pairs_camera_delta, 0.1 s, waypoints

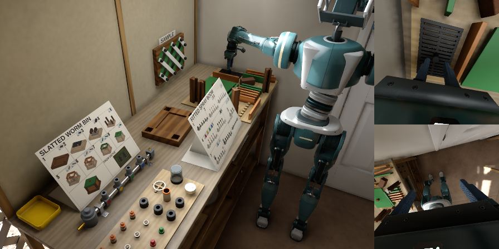R 941 -538 1558, 1 80 59, 89 27 -38, 110. L 309 -420 2091, 0 80 60, -52 51 -69, 34. Base. Camera 1835, -1 -80 -59

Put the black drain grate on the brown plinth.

R: position x=+0 y=+0 z=+0 | L: position x=+0 y=+0 z=+0 | base forward=+0 left=+0 turn_left=+0.0
